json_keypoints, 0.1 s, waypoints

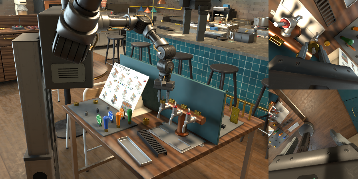R 435 -340 690, 0 0 -100, 0 -100 0, 110. L 529 271 203, 0 0 -100, -85 52 0, 36. Base. Camera 140 -1113 817, 14 92 -36, 99 -15 2
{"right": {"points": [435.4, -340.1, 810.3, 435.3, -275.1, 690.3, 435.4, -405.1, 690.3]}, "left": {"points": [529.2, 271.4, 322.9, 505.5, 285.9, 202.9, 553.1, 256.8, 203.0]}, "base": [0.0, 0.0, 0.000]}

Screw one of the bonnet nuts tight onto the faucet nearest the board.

{"right": {"points": [436.3, -339.6, 810.4, 436.3, -274.6, 690.4, 436.3, -404.6, 690.4]}, "left": {"points": [528.8, 269.7, 323.1, 511.5, 282.5, 203.2, 546.3, 257.3, 203.1]}, "base": [-0.2, 0.0, -0.002]}
